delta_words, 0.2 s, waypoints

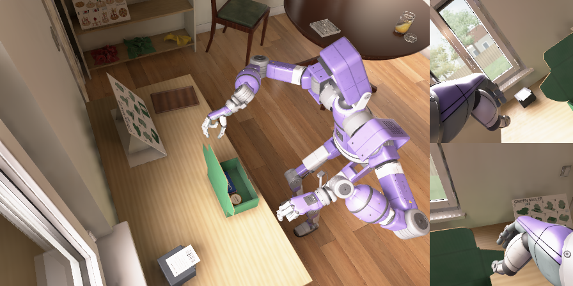R 27 1123 882, -12 80 -59, -99 -8 9, 35, tips 15 22 124, 24 72 125, 6 72 125, -10 40 66. L 285 1092 493, -45 87 -18, 81 48 32, 27, tips 15 -26 124, 23 -68 125, 6 -68 125, -10 -40 66. Base. Camera 1377, 2 80 60, 100 -3 0

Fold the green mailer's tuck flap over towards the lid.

R left 3 down 1 tipaway 0 close 1t500500500i500499500m500500500r500500501 L left 14 up 4 away 15 tipaway 0 open 1t500501499i500500500m500500500r500500500 B500500500
